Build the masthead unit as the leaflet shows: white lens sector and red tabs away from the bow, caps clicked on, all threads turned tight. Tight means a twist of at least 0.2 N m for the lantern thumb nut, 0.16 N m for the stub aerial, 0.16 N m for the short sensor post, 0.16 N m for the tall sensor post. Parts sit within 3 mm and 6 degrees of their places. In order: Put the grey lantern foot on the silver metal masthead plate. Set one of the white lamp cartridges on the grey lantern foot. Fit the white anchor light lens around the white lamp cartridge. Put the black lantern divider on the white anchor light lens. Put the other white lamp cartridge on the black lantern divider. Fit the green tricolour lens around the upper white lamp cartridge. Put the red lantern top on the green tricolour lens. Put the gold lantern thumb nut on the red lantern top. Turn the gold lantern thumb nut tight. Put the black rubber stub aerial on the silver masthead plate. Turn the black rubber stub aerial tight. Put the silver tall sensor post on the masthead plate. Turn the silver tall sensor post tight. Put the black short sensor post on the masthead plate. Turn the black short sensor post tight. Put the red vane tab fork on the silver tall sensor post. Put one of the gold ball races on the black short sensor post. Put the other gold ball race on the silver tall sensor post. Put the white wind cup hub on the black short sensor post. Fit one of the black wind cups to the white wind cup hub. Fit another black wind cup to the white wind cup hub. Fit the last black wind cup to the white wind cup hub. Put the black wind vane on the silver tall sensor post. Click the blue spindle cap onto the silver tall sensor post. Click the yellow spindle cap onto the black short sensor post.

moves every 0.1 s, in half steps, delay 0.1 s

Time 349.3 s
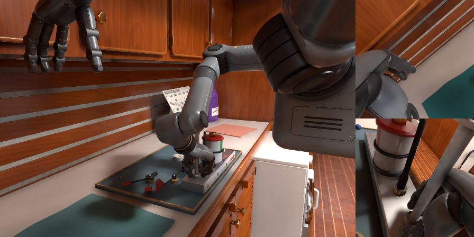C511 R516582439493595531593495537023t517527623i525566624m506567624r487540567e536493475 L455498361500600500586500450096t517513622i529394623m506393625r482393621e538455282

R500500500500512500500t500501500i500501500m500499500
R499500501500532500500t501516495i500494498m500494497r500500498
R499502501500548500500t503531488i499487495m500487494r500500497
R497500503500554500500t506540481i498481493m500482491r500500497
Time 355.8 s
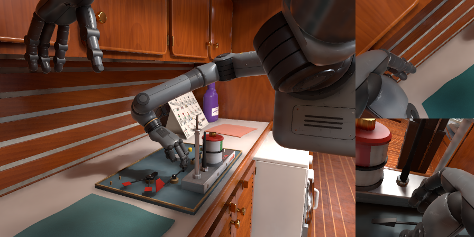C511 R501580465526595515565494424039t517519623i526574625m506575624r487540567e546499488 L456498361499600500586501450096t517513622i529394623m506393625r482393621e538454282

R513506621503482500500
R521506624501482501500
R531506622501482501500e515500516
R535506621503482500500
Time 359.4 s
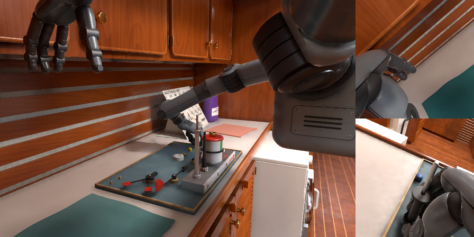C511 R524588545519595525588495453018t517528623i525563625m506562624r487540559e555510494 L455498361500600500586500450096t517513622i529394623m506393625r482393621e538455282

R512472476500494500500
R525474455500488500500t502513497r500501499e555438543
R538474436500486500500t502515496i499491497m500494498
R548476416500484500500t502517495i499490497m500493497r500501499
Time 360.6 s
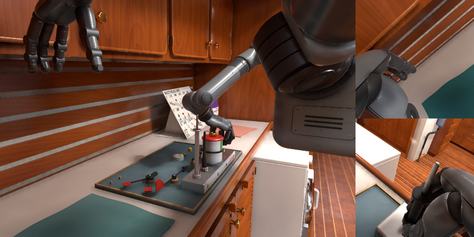C511 R548574501509595531599496484018t517528623i525563625m506562624r486542556e587483509 L455498360500600500586500450096t517513622i529394623m506393625r482393621e538454282

Rt501511498i499492498m500496499
R500500500499500499500
hold
R501500501t502512497
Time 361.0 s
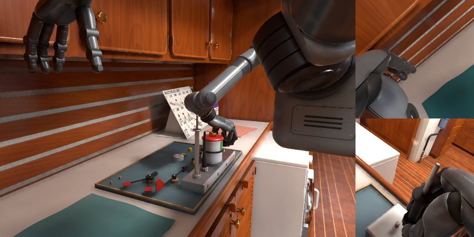C511 R549574499509595530599495486019t517527624i525563625m506562624r486542556e587483509 L455498361500600500586500450096t517513622i529394623m506393625r482393621e538454282

R503504514501500499500
R505510527504500496500
R504516523504500496500
R499520510504500498500
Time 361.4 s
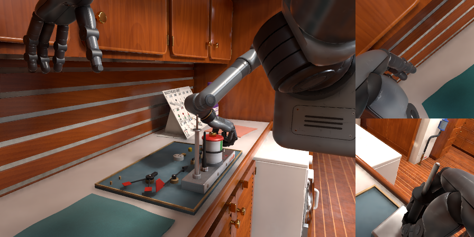C511 R550575502511594532599493486019t517528624i525563625m506562625r486542556e587483509 L455498361500600500586501450096t517513622i529394623m506393625r482393621e538454282

R499514501
R501504499501500499500
hold
hold
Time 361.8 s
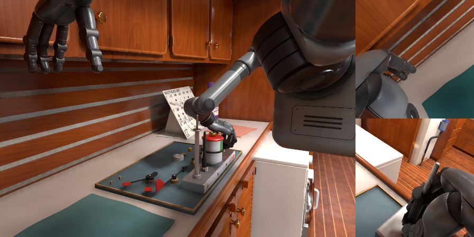C511 R550578503512594533599492486019t517528624i525563625m506562625r486542556e586485509 L455498361500600500586500450096t517513622i529394623m506393625r482393621e538454282

hold
R499502501
R499504501
R500504500
R501504499
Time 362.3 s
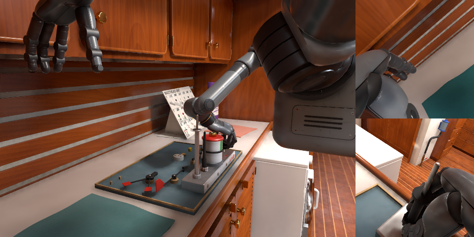C511 R550578503512594533599492486019t517528624i525563625m506562625r486542556e586485509 L455498361500600500586500450096t517513622i529394623m506393625r482393621e538454282

hold
R500504500
R500504500
R500504500
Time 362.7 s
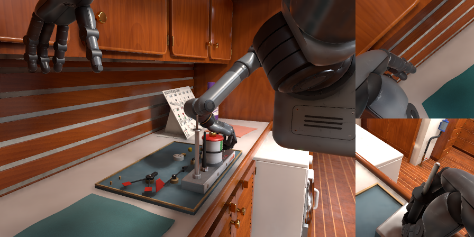C511 R550579503512594533599492486019t517528624i525563625m506562625r486542556e585486509 L455498361500600500586500450096t517513622i529394623m506393625r482393621e538454282

R500506500
R500510500
R500510500
R500498500t501513496i499491496
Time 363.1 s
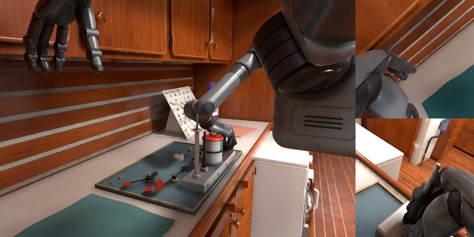C511 R550580503512593533599492486019t517527624i525563625m506562624r486542556e585486509 L455498361500600500586500450096t517513622i529394623m506393625r482393621e538454282

Rt501514496i499490496
hold
hold
hold
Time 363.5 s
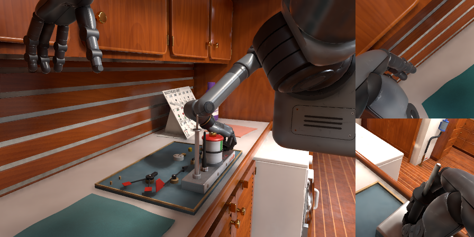C511 R550580503512594533599492486018t517527623i525562624m506562625r486542556e585486509 L455498361500600500586500450096t517513622i529394623m506393625r482393621e538454282

hold
R499500501497526503500t502512497i499493498m500497499
R499500504497550506500
R499500504497562506500
R499500504496566504500i499492498m500495498
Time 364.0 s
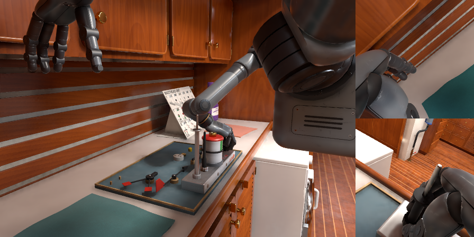C511 R550580503516594530595494468019t516527623i525562624m506563625r486542556e586487509 L455498361500600500586500450096t517513622i529394623m506393625r482393621e538454282

R497500506497586506500t503514496i499491497e514498502
R499500507500608503500t503516495i499490497m500493497
R500500508499618501500t504517495i499490497
R502500507499620501500
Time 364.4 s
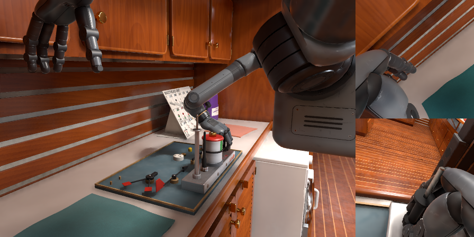C511 R549580503528595515558495418018t516528623i525562624m506563625r486542556e590487510 L455498360500600500586500450096t517513622i529394623m506393625r482393621e538455282

R504500507500620503500e571484500
R504500507501620501500t503513497i499493498m500495498e582476494
R506500505501620501500t500504499i500498499m500498499e594472487
R506500505499614501500t499499500i500501500m500501500e596470480
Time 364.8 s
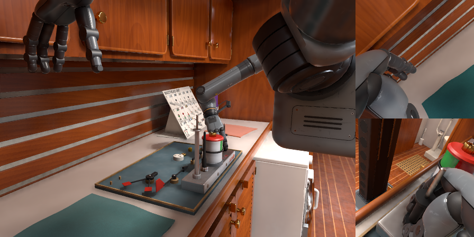C511 R549580503529595488474495404018t517528623i525561624m506563625r486542556e604484510 L455498361500600500586500450096t517513622i529394623m506393625r482393621e538455282

R506500505499572501500t499498500i500502500
R503502503499528501500t500497500i500502500m500501500
Rt500497500i500502500m500500499
Ri500503500m500501499
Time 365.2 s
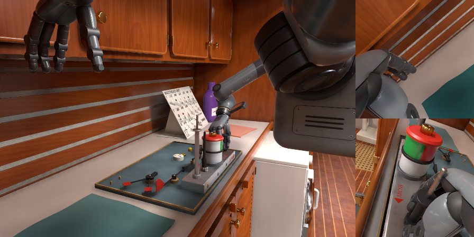C511 R550580503518595474428495431022t516526623i525564624m506567625r486542556e617481507 L456498360499600500586501450096t517513622i529394623m506393625r482393621e538455282

hold
hold
R503498500
hold
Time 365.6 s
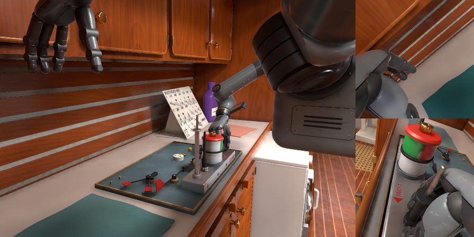C511 R550580504518595474428494431026t516525623i525567624m506568624r486542556e617481507 L455498361500600500586500450096t517513622i529394623m506393625r482393621e538455282

R501500499m500499500
hold
hold
Rm500499500
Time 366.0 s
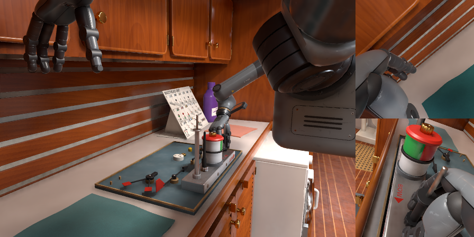C511 R550580504518595474428494431026t516524623i525567624m506568625r486542556e617480507 L455498361500600500586500450096t517513622i529394623m506393625r482393621e538455282

R499500499501476499500
R493500499501434499500
R490500499501404499500m500498500e418524517
R491500497501392499500m500499500e411522513
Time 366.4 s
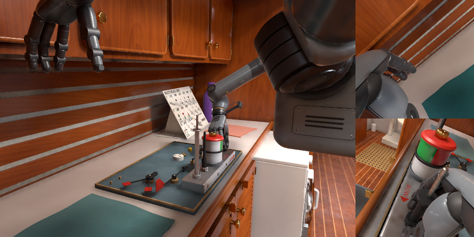C511 R550580504525595481453495412026t516524623i525567624m506567625r486542556e612483508 L456498361499600500586501450096t517513622i529394623m506393625r482393621e538455282

R494498495501388499500i500501500m500502500r500499502e418516506
R497498492500386497500e426512500
R500500492500388497500e440508496
R501500493501388499500r500499503
